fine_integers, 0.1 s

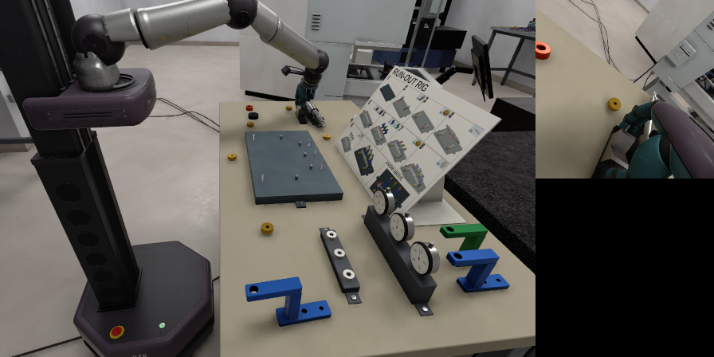R 658 260 897, 0 0 -100, 9 100 0, 55, tips 15 12 124, 24 82 125, 6 82 125, -10 41 66, -22 39 59. Base. Camera 302 -880 1331, 17 82 -55, 98 -18 4
65837,25999,89697,1349,31373,74,5517,1503,1180,12445,2358,8212,12543,624,8181,12536,-1013,4066,6611,-2163,3892,5946,0,0,0

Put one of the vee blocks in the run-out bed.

65831,26009,89679,1352,31370,66,4649,1603,1980,12445,2058,7512,12543,424,7481,12536,-1019,4086,6612,-2166,3853,5980,19,14,2
